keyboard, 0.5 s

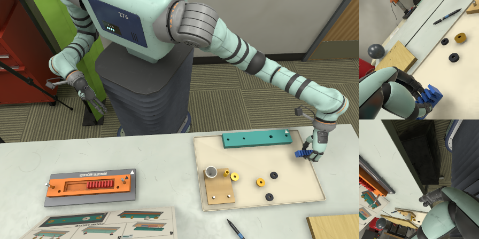R -288 659 432, 56 -24 -79, 42 91 1, 81, tips 13 -10 103, 18 89 104, 3 90 105. L 478 722 285, 0 100 0, -1 0 100, 15, tips 13 -26 104, 17 -55 105, 4 -54 105. Base. Camera 792, 3 87 50, 100 -3 0

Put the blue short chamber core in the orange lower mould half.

L> a1 x15
